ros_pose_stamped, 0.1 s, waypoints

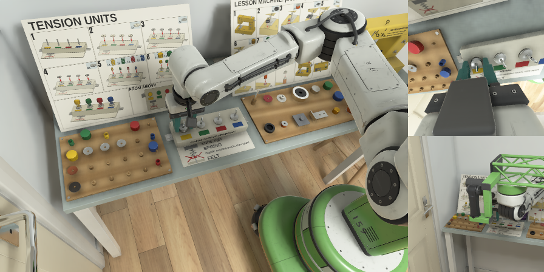R 564 -396 45, 0 1 -100, -100 -4 0, 32. Base. Camera 722 42 704, -26 -49 -83, -95 30 12
pose: {position: {x: 0.5643, y: -0.3961, z: 0.0447}, orientation: {x: -0.723, y: 0.691, z: 0.003, w: 0.002}}
gripper: {position: 0.0321}
base: {forward: 0.0000, left: 0.0000, turn_left: 0.000}

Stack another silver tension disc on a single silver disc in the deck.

pose: {position: {x: 0.5716, y: -0.3961, z: 0.0783}, orientation: {x: -0.723, y: 0.691, z: 0.001, w: 0.001}}
base: {forward: -0.0001, left: 0.0000, turn_left: 0.000}
